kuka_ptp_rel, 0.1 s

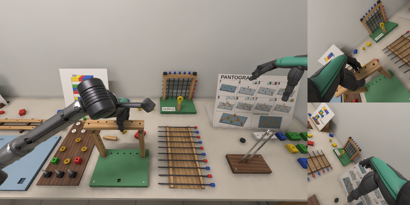R joints 31 59 8 101 77 -85 -15, 502 -398 1108, 13 7 -99, 89 44 14, 96, tips 15 -12 123, 21 106 124, 4 106 125, -13 107 122, -28 104 102. L joints 50 39 -49 132 31 -105 58, 427 108 1004, 1 7 -100, -100 1 -1, 29, tips 16 -24 125, 24 -68 125, 6 -68 125, -11 -43 56, -22 -42 51. Torso joints 290. Base. Head 0 35. Camera 123 0 1355, 77 0 -64, 0 -100 0

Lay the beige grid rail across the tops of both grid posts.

L: PTP_REL {A1 -0.12, A2 0.08, A3 -0.05, A4 0.00, A5 -0.09, A6 0.15, A7 0.01}
L: GRIP(14.7)
